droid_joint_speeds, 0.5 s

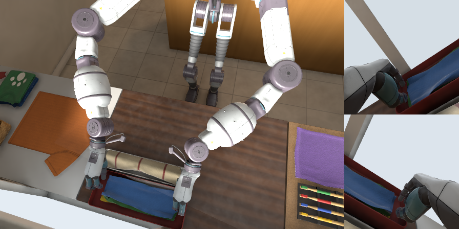R joints 109 37 -106 64 28 -26 77, 1041 -294 841, 38 0 -93, 93 0 38, 21, tips 22 37 153, 30 78 155, 6 78 154. L joints 97 22 -83 64 18 -45 71, 1038 71 838, 38 1 -92, -92 -1 -38, 20, tips 21 -38 153, 30 -78 155, 6 -78 155. Torso joints 435. Base. Camera 1102 118 1812, -42 -17 -89, -26 96 -7

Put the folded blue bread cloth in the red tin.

[0.18, 0.06, -0.10, 0.14, 0.25, -0.08, -0.14, 0.83, 0.000, 0.000, 0.000, 0.000, 0.000, 0.000, 0.000, 0.000, 0.000, 0.11, 0.06, 0.00, 0.11, 0.27, -0.13, -0.16, 0.83, 0.000, 0.000, 0.000, 0.000, 0.000, 0.000, 0.000, 0.000, 0.000, -0.001, 0.000, 0.000, 0.000]
